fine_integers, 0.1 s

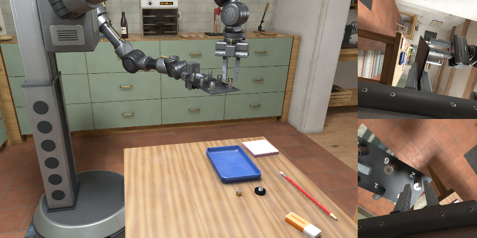R 614 -376 151, 0 1 -100, 86 -51 0, 28. L 548 -269 107, 27 -96 -1, 0 -1 100, 3. Camera 248 -1312 396, 17 91 -38, 98 -19 0
61355,-37628,15054,-27244,-15486,-136,2759,54753,-26856,10725,15722,2109,2124,288

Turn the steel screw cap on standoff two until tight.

61284,-37622,15115,-22860,-21404,-104,0,54707,-26831,10880,15585,2087,2147,20
